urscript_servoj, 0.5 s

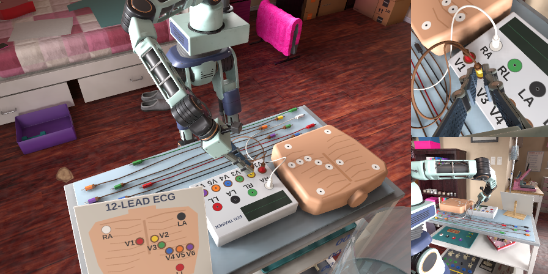R joints 65 85 65 77 143 -50 100, 612 -142 98, 28 56 -78, 91 -42 2, 13. Torso joints 417. Base. Camera 1157 -542 860, -65 31 -69, 43 90 0
servoj([1.1375, 1.4791, 1.1271, 1.3511, 2.4976, -0.8751, 1.7534])
rq_move(231)
set_torso([0.417])
set_base([0.000, 0.000, 0.0000])

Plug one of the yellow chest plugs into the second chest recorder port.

servoj([1.1218, 1.5153, 1.1099, 1.3209, 2.4871, -0.8656, 1.7345])
rq_move(254)
